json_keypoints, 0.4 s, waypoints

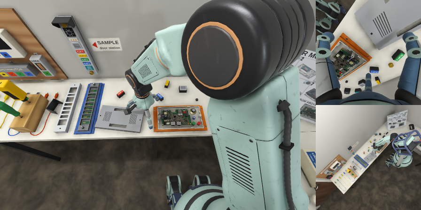R 376 267 78, 1 0 -100, 95 31 1, 142, tips 0 -89 142, 77 45 143, -77 45 143. Base. Camera 42 209 682, 52 -1 -85, -1 -100 0
{"arm": {"points": [374.8, 266.8, 198.4, 299.1, 241.3, 77.6, 453.0, 292.2, 79.2], "thumb": [0.0, -88.5, 142.5], "index": [76.9, 44.8, 142.6], "middle": [-76.9, 44.7, 142.7]}, "base": [0.0, 0.0, 0.000]}

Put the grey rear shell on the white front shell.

{"arm": {"points": [368.3, 316.1, 198.7, 289.6, 332.1, 78.2, 448.8, 301.6, 79.2], "thumb": [0.0, -89.1, 142.3], "index": [77.0, 44.3, 142.3], "middle": [-76.6, 45.0, 142.6]}, "base": [0.0, 0.2, 0.000]}
